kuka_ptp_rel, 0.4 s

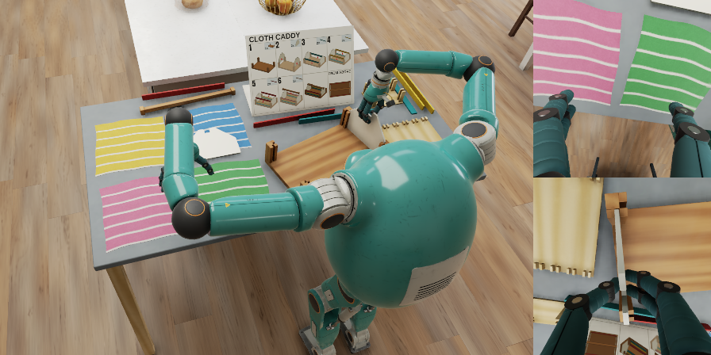R joints 82 64 -62 117 96 -92 -27, 389 -175 999, -1 2 -100, -13 99 3, 0, tips 0 -7 146, 12 9 147, -12 10 146. L joints 10 99 1 104 100 -92 107, 341 500 1017, 0 0 -100, 0 -100 0, 126, tips 0 75 145, 12 -74 147, -12 -74 147. Torso joints 488. Base. Camera -535 683 2090, 57 -29 -77, -40 -91 5

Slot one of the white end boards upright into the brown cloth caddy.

R: PTP_REL {A1 -0.35, A2 -0.07, A3 -0.18, A4 0.13, A5 -0.42, A6 0.28, A7 0.06}
L: PTP_REL {A1 0.31, A2 -0.06, A3 -0.25, A4 -0.05, A5 -0.05, A6 -0.07, A7 0.01}
